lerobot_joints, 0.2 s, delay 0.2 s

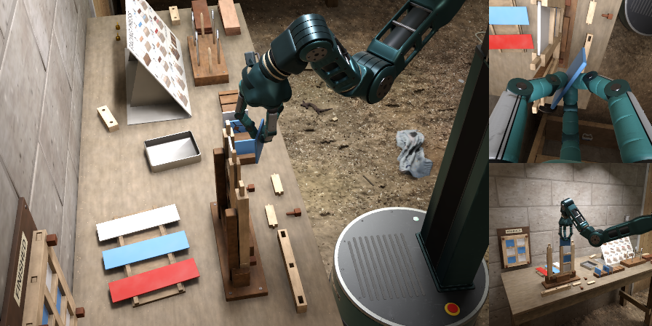R joints -38 59 82 -36 -108 -146, 557 288 1154, 6 0 -100, -95 29 -6, 4, tips 0 -13 153, 8 5 151, -8 4 152. Torso joints 713. Base. Camera 662 1165 1926, -6 -72 -70, -100 9 -2
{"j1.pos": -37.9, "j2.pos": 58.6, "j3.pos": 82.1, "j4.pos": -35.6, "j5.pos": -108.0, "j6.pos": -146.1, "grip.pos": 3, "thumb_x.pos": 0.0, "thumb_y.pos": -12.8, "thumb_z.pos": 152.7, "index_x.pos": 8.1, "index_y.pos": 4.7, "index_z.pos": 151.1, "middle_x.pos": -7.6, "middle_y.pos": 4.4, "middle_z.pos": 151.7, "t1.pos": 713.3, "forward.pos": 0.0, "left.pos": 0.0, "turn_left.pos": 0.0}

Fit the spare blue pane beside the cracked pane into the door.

{"j1.pos": -37.7, "j2.pos": 66.0, "j3.pos": 68.0, "j4.pos": -24.5, "j5.pos": -94.3, "j6.pos": -154.3, "grip.pos": 0, "thumb_x.pos": 0.0, "thumb_y.pos": -5.1, "thumb_z.pos": 149.0, "index_x.pos": 6.7, "index_y.pos": -0.3, "index_z.pos": 149.9, "middle_x.pos": -5.6, "middle_y.pos": -0.6, "middle_z.pos": 150.0, "t1.pos": 713.3, "forward.pos": 0.0, "left.pos": 0.0, "turn_left.pos": 0.0}
